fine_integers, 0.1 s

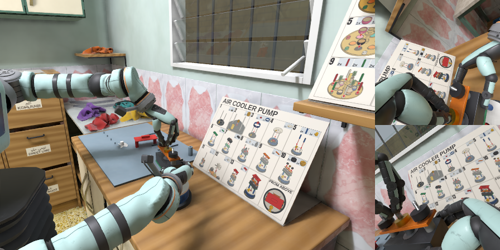R 582 -94 131, -19 95 -26, 98 20 0, 39, tips 12 15 104, 19 67 106, 3 68 106. L 574 -59 195, 7 9 -99, -95 32 -4, 0, tips 13 -30 105, 18 -40 104, 3 -45 107. Base. Camera 493 -707 464, 20 93 -32, 98 -21 -1
58209,-9375,13071,-12314,-15021,-9414,3942,1200,1547,10380,1901,6721,10597,277,6779,10606,57358,-5863,19528,-17688,24549,512,0,1322,-3001,10510,1786,-3959,10445,288,-4536,10713,0,0,0

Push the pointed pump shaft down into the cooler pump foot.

58221,-9610,13056,-12286,-15053,-9419,2457,1483,5247,8880,1757,3936,9830,310,5184,10138,57350,-5923,19506,-17685,24546,520,488,1322,-2701,10510,1782,-4192,10518,288,-4836,10613,1,5,5
